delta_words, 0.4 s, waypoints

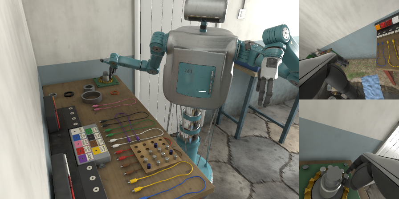R -285 680 1605, -32 94 11, 25 -3 97, 9, tips 15 30 124, 15 63 125, 6 45 63. L 413 363 705, 0 100 0, 30 0 95, 96, tips 15 12 123, 21 -106 124, 4 -106 125. Base. Camera 1578, 1 49 87, 100 -3 0

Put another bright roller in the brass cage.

R left 3 up 49 near 21 tipaway 2 ccw 6 tipright 1 open 2t500498500i499502500m500497509 L right 0 B500500500
